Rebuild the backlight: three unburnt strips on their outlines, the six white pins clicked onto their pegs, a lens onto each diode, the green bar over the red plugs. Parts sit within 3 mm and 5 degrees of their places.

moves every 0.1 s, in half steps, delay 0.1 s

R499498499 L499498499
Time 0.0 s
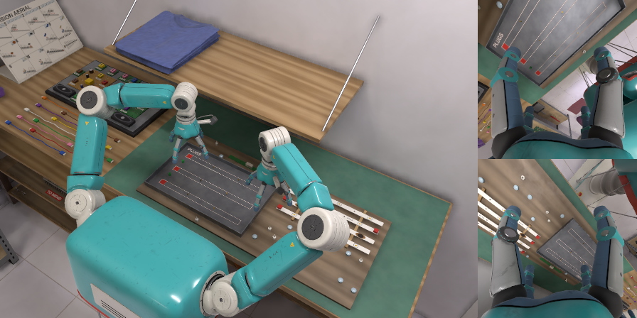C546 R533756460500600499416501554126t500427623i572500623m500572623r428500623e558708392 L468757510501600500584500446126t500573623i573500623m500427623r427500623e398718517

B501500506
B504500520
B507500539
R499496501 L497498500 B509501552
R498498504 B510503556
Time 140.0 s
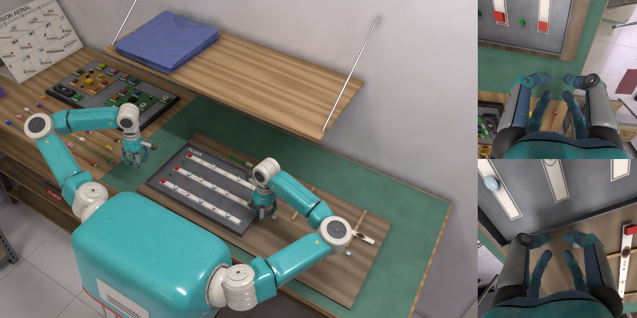C546 R537811480500600501599500488029t500479623i521500623m500521623r479500623e583768424 L417794528500600500539500408029t500521623i521500623m500479623r479500623e346751520

R584498426
R585496427
R585496427
R587498426
R585498427
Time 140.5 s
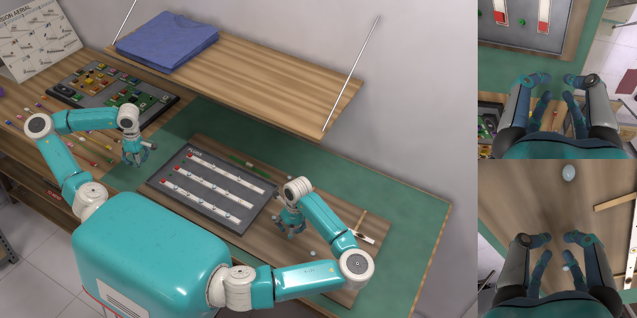C546 R560811460500600500599500488029t500479623i521500623m500521623r479500623e590765395 L417794528500600500539500408029t500521623i521500623m500479623r479500623e346751520

R575498434
R565498444
R548498460
R529496475
R513498488
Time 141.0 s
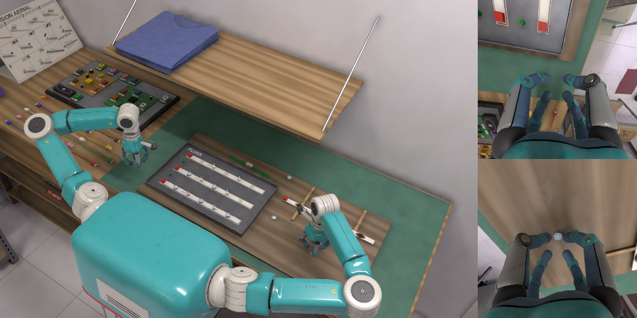C546 R576811448500600500599500488029t500479623i521500623m500521623r479500623e589761376 L417794528500600500539500408029t500521623i521500623m500479623r479500623e346751520

R504498496
hold
hold
hold
R496514501
R493532504
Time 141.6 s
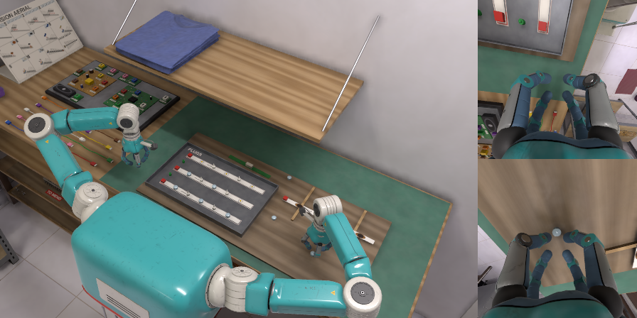C546 R576812447500600500599500488029t500479623i521500623m500521623r479500623e589761376 L417794528500600500539500408029t500521623i521500623m500479623r479500623e346751520

R494536503
R497530500t500505500i495500500m500496500r505500500
R499522499t500506500m500495500
R499516499t500506500i494500500m500495500r505500500
R499508499t500505500i494500500m500494500r506500500
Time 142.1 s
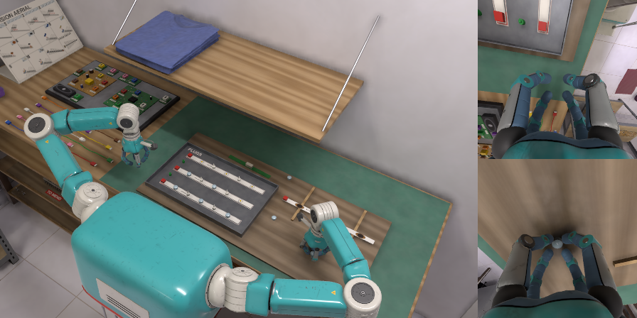C546 R575820448500600500599500488020t500484623i517500623m500517623r483500623e589764377 L417794528500600500539500408029t500521623i521500623m500479623r479500623e346751520

Rt500503498i495500498m500495498r505500498
Rt500507497i490500496m500490496r510500496
Rt500510495i487500493m500487493r513500493
R500500500
Rt500508496
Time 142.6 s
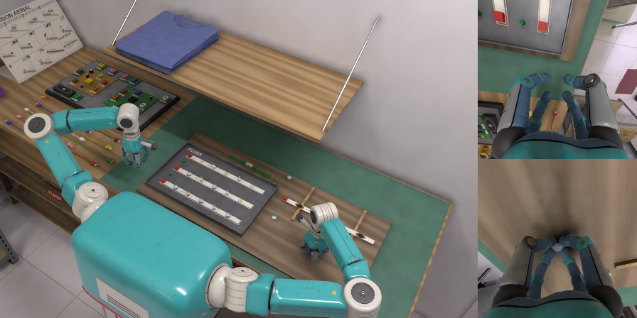C546 R575820448500600500599500488012t500488622i513500622m500513622r487500622e589764377 L417794528500600500539500408029t500521623i521500623m500479623r479500623e346751520

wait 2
R499486499
R497472500
R490456510
R475450523
R451462544
